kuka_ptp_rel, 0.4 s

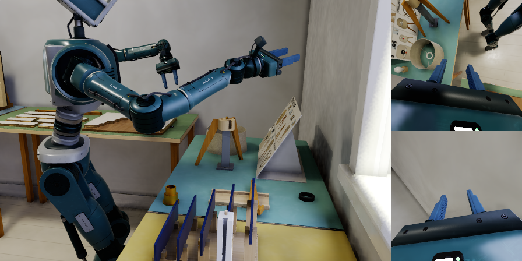R joints 62 53 -46 88 10 -14 -104, 695 -312 487, 95 22 21, 28 -91 -30, 48. L joints 64 84 -52 99 -62 88 -102, 408 370 305, 9 -53 -84, -86 39 -34, 48. Torso joints 434. Base. Camera 171 -1374 553, 20 94 -27, 98 -20 1

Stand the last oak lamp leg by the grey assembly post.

R: PTP_REL {A1 0.79, A2 -1.47, A3 -1.66, A4 2.07, A5 22.56, A6 -25.10, A7 8.65}
L: PTP_REL {A1 -0.03, A2 0.01, A3 -0.02, A4 0.02, A5 -0.01, A6 -0.05, A7 -0.02}
